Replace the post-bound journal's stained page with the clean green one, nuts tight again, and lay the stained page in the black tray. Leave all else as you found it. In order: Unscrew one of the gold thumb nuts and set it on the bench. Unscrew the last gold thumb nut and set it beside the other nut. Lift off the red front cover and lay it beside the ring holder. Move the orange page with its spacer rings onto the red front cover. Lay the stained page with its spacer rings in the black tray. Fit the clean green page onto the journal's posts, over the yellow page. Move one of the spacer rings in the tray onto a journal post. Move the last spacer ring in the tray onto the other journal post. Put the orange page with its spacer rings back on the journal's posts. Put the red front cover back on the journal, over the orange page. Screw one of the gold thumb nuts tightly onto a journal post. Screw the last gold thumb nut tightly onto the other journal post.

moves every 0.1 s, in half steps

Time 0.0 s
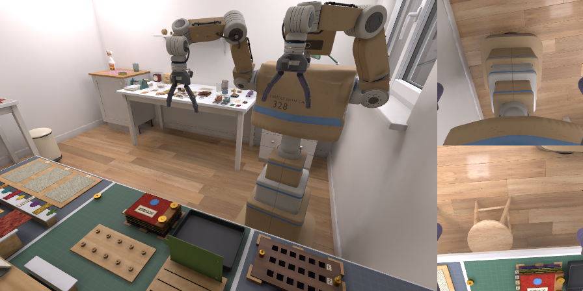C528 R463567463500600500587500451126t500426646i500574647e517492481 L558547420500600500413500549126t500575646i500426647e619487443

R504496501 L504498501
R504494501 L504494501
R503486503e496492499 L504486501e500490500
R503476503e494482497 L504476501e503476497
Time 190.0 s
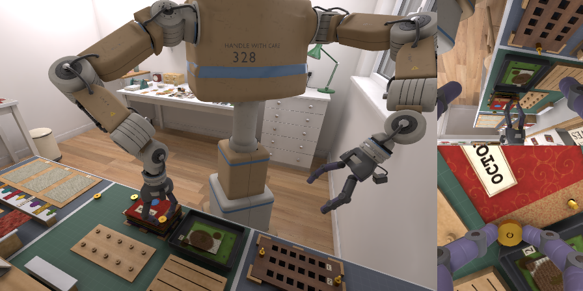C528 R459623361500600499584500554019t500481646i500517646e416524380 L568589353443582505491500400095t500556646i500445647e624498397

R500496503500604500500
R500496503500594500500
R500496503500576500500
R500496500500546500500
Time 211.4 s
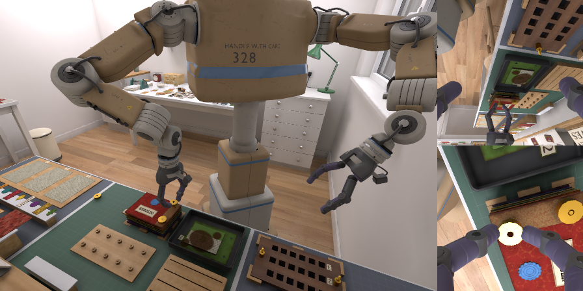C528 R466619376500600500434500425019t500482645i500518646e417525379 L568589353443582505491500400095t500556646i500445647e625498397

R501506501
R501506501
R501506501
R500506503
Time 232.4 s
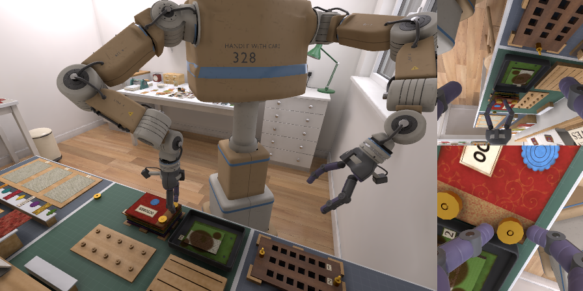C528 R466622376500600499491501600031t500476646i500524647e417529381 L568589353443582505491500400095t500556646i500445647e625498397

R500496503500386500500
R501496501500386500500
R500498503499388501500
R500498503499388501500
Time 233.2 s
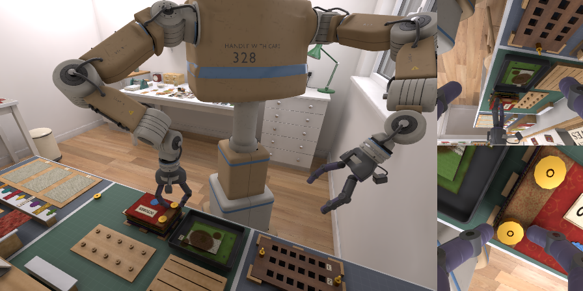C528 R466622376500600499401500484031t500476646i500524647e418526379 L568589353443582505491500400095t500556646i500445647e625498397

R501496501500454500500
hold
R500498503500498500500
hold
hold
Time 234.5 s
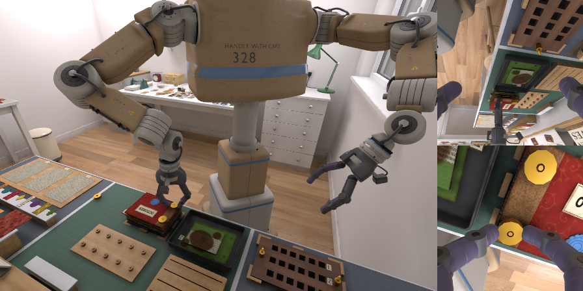C528 R466622376500600500400500506020t500482645i500518646e418527379 L568589353443582505491500400095t500556646i500445647e625498397

R503496503499610499500t500512496e501502501
R503496503500612500500
R501496501500614500500
R500496503500614500500
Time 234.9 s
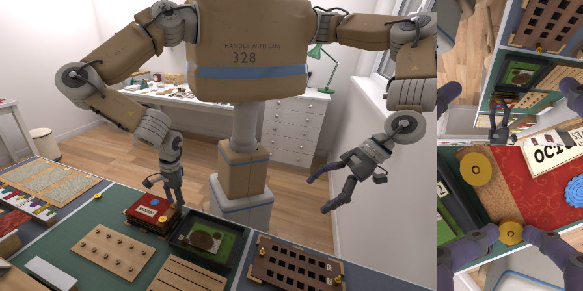C528 R466622376500600500446500584019t500482645i500518646e418528380 L568589353443582505491500400095t500556646i500445647e625498397

R502496504500612500500
R502498504500612500500
R501498501500614500500
R501496501500616500500
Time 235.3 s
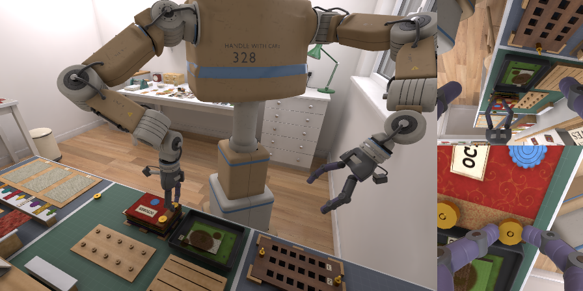C528 R466622376500600500526500596019t500482646i500518646e417529382 L568589353443582505491500400095t500556646i500445647e625498397

R503496503500614500500
R503498503500612500500
R501498501500614500500
R501496501500610500500
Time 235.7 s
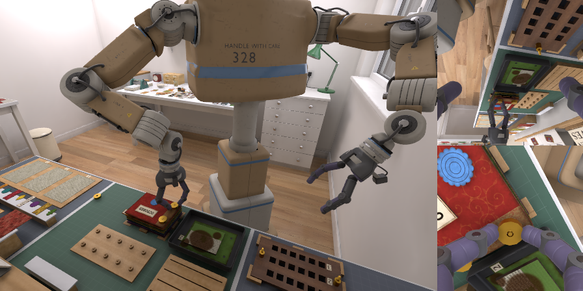C528 R466622376500600500585500552019t500482646i500518646e417531384 L568589353443582505491500400095t500556646i500445647e625498397

R501496501500600500500
R503498503500582500500
R503498503500548500500
hold
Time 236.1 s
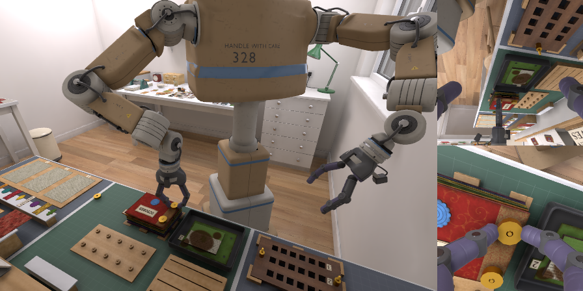C528 R466622376500600501599500486019t500482646i500517646e417533386 L568589353443582505491500400095t500556646i500445647e624498397

hold
R500498503497524500500t500515494i500480492
R500498503497546500500t500518492i500475489e499496499
R500498503500554500500t500519492i500474488
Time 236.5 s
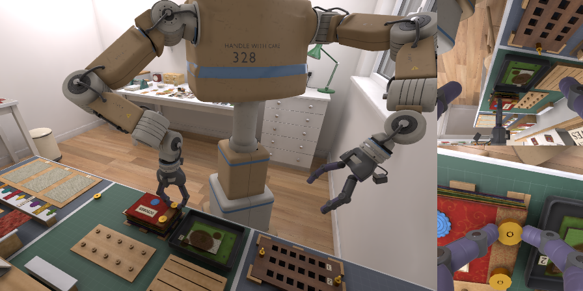C528 R466622376500600499595500469018t500482646i500517646e417532386 L568589353443582505491500400095t500556646i500445647e624498397

R500498503501556499500
R500496503500556500500t500519492
R500496503500550500500
R500498503500532500500
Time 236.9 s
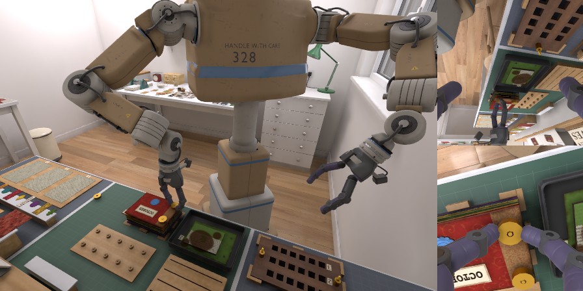C528 R466622376500600500575500434018t500483646i500517646e417533387 L568589353443582505491500400095t500556646i500445647e624498397

hold
hold
hold
hold
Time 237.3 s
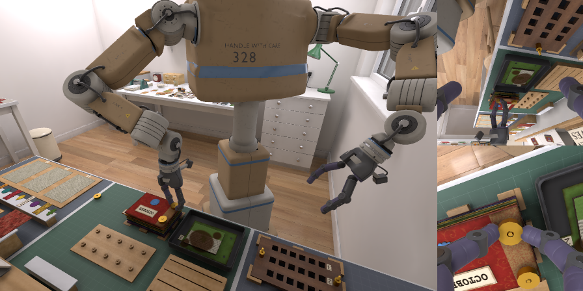C528 R466623376500600500572500430018t500483645i500517646e416533387 L568589353443582505491500400095t500556646i500445647e624498397

R501498501500522500500
R501498501500542500500
R501498501500550500500
R501498501500550500500
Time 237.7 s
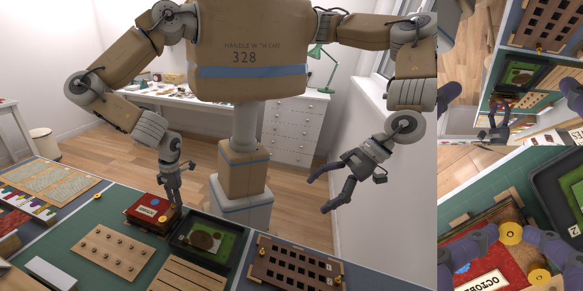C528 R466623376500600500552500415018t500483645i500517646e417533387 L568589353443582505491500400095t500556646i500445647e624498397

R501496501500548500500
R503498503499546501500
R503498503499530501500
hold
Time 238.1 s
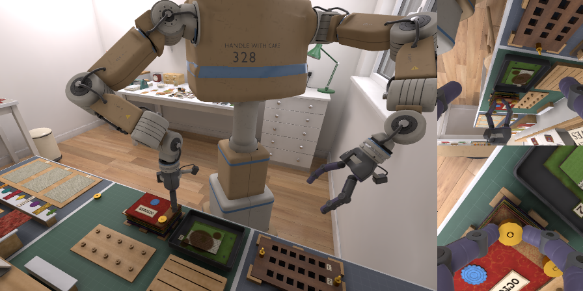C528 R466623376500600500524500403018t500483646i500517646e417534388 L568589353443582505491500400095t500556646i500445647e624498397

hold
hold
hold
hold
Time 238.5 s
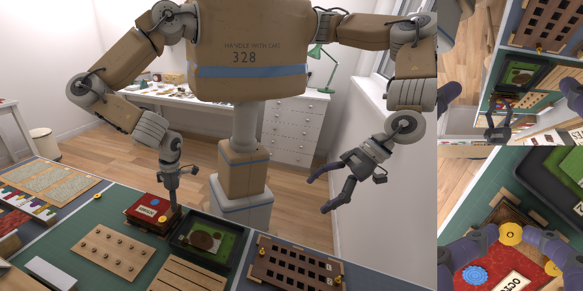C528 R466623376500600500524500403018t500483646i500517646e417534388 L568589353443582505491500400095t500556646i500445647e624498397

hold
R500498503499512499500
R500498503499524499500
R500498503500528500500
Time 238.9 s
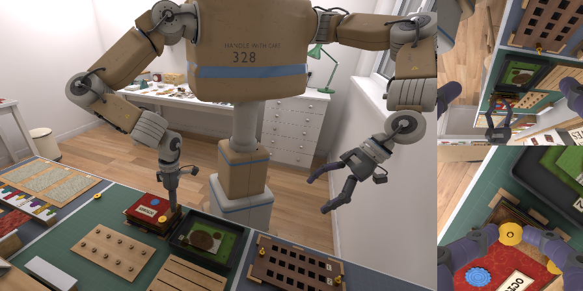C528 R466623376501600499516499401018t500483645i500517646e416534389 L568589353443582505491500400095t500556646i500445647e624498397

R500498503500526500500
R500498503500518500500
hold
hold
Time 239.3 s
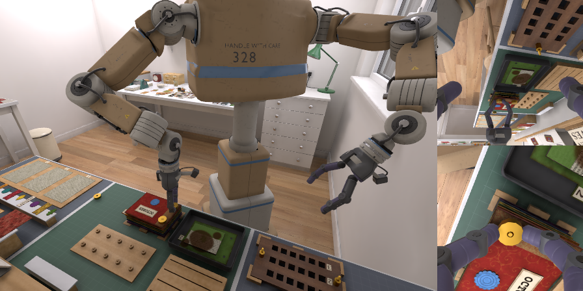C528 R466623376501600500503500400018t500483645i500517646e416535389 L568589353443582505491500400095t500556646i500445647e624498397

hold
hold
hold
hold
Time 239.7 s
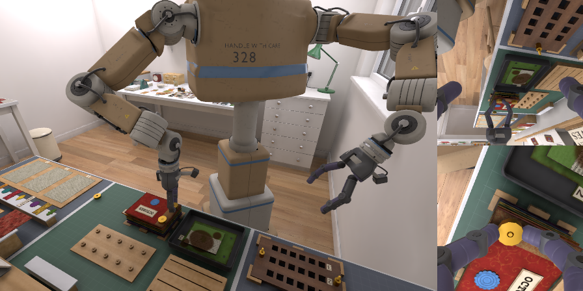C528 R465623376500600500503500400018t500483645i500517646e416535389 L568589353443582505491500400095t500556646i500445647e624498397

hold
Rt500518492i500475489
R503496503500496500500t500509497i500487496
R504494501500490500500t500499500i500500501
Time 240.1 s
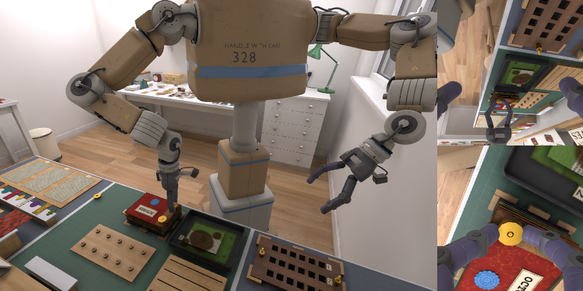C528 R466623376500600500504500400018t500483646i500517646e416535389 L568589353443582505491500400095t500556646i500445647e624498397

R503494500500476500500t500498500i500502500
R501496501500456500500t500496500i500504500
R501498501500430500500i500504499
R500498503500412500500t500498500
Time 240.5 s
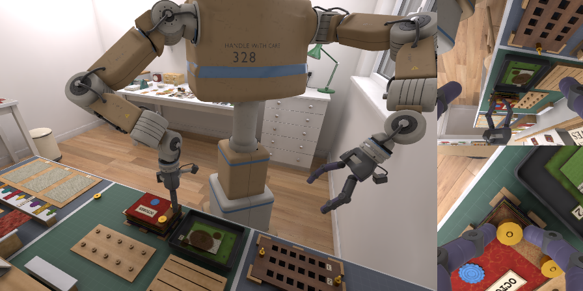C528 R466622376501600500529500404025t500479646i500520647e417534388 L568589353443582505491500400095t500556646i500445647e624498397

R500496503500404500500
R500496503500400500500
R501498501500402500500t500499500
R501498501500402500500i500501501
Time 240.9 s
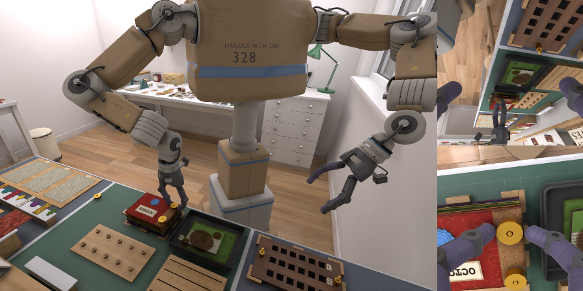C528 R466622376501600501585500448028t500478646i500522646e417533386 L568589353443582505491500400095t500556646i500445647e624498397

R503496503500398500500t500499500
R502496504500404500500t500499500
R500498503500412500500e504492487
R500498503500430500500
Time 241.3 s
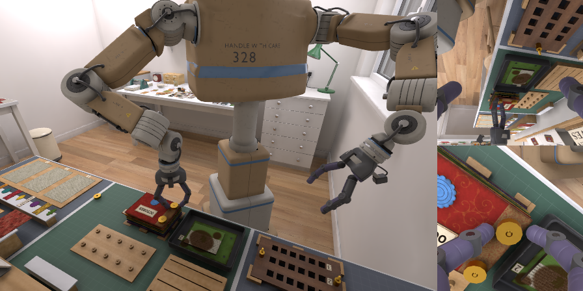C528 R466622376500600501598500518031t500476646i500524647e417531384 L568589353443582505491500400095t500556646i500445647e624498397

R501496501500460500500
R501496501500486500500
hold
hold
Rt500505500i500494500
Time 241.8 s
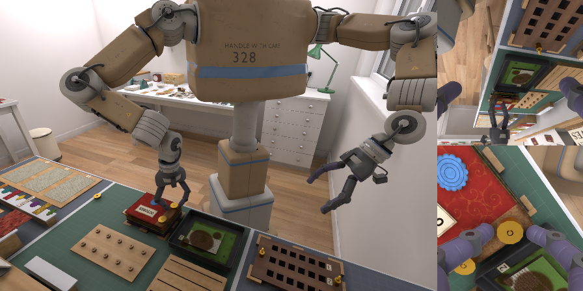C528 R466622376500600501590499543031t500476646i500523647e417531384 L568589353443582505491500400095t500556646i500445647e624498397

R502498504
Rt500505500i500494500
Rt500501500i500498499
Rt500508497i500488495
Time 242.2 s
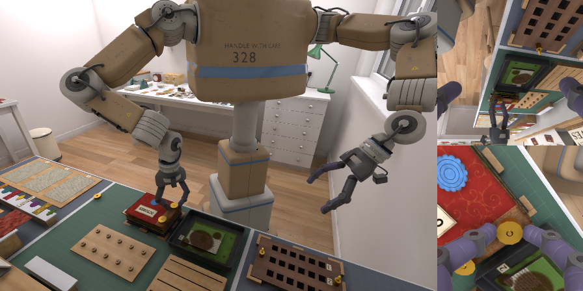C528 R466622376500600501590500543023t500479646i500519647e417531384 L568589353443582505491500400095t500556646i500445647e624498397

Rt500515494i500478491
Rt500520491i500472486
Ri500473487
R500496503500502500500i500473487
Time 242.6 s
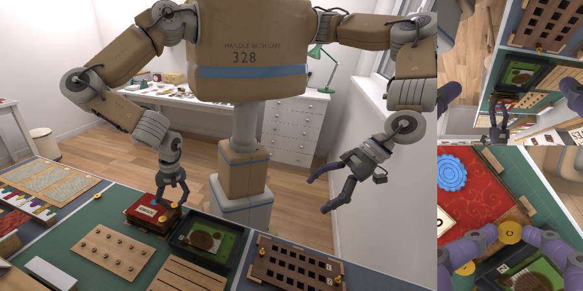C528 R466622376500600501590499543020t500481645i500517646e417531384 L568589353443582505491500400095t500556646i500445647e624498397

R500496503500510500500t500516494i500476490
R500496503499520501500t500511496i500485494
R500496503499532501500t500508497i500488496
R501498501499540499500
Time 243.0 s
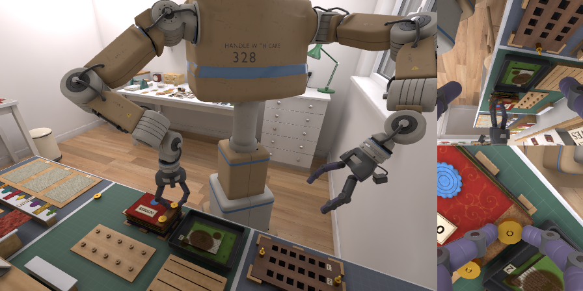C528 R466622376500600501596500529020t500481645i500518646e417531384 L568589353443582505491500400095t500556646i500445647e624498397

R501498501499544499500
R502498504500544500500t500509497
R502498504500538500500
R501496501500530500500t500510497i500485495
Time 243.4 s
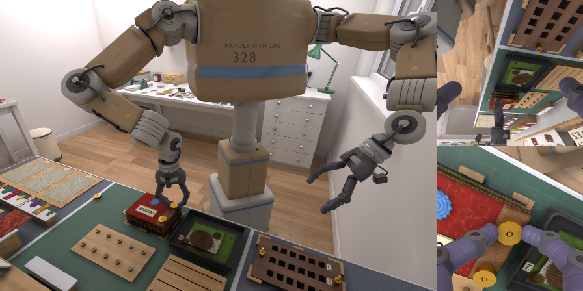C528 R466623376500600501600500501019t500481645i500517646e417532385 L568589353443582505491500400095t500556646i500445647e624498397

R501496501500524500500t500512496i500483493
R501498501500516500500t500514495i500480492
R500498503500510500500t500516493i500477490
Rt500518492i500475488
